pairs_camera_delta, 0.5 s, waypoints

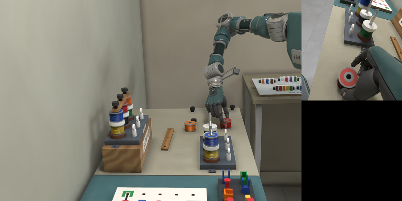R 315 78 1646, 35 93 13, -45 28 -85, 36, tips 15 12 124, 15 82 126, 7 44 74, -10 40 66, -22 39 60. Base. Camera 620, -6 -95 -30

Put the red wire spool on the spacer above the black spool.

position x=+0 y=+7 z=+3 rotation rx=+0.0 ry=+0.1 rz=+0.1 grip=-21 thumb thumb_x=+1 thumb_y=+5 thumb_z=+0 index index_x=+1 index_y=-9 index_z=+0 middle middle_x=+0 middle_y=+0 middle_z=-1 ring ring_x=+0 ring_y=+0 ring_z=+0 little little_x=+0 little_y=+0 little_z=+0 | base forward=+0 left=+0 turn_left=+0.0
